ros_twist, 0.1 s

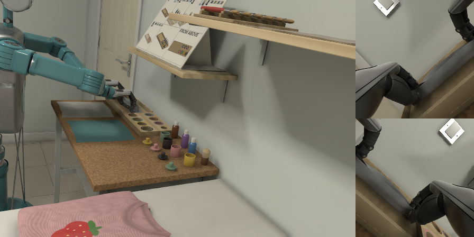R 663 -55 40, 55 0 -83, 83 0 55, 0, tips 15 41 123, 21 54 125, 4 51 124. L 663 129 41, 55 0 -84, -84 0 -55, 0, tips 15 -42 123, 20 -55 126, 4 -60 124. Base. Camera 28 -1587 563, 49 81 -32, 87 -47 15

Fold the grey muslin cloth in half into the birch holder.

right_twist: {linear: {x: -0.012, y: 0.003, z: -0.018}, angular: {x: 0.00, y: 0.00, z: 0.00}}
right_gripper: {position: 0.000}
right_thumb: {thumb_x: 0.000, thumb_y: 0.000, thumb_z: 0.000}
right_index: {index_x: 0.000, index_y: 0.000, index_z: 0.000}
right_middle: {middle_x: 0.000, middle_y: 0.000, middle_z: 0.000}
left_twist: {linear: {x: -0.027, y: -0.009, z: -0.017}, angular: {x: 0.00, y: 0.00, z: 0.00}}
left_gripper: {position: 0.000}
left_thumb: {thumb_x: 0.000, thumb_y: 0.000, thumb_z: 0.000}
left_index: {index_x: 0.000, index_y: 0.000, index_z: 0.000}
left_middle: {middle_x: 0.000, middle_y: 0.000, middle_z: 0.000}
cmd_vel: {linear: {x: 0.000, y: 0.000}, angular: {z: 0.00}}
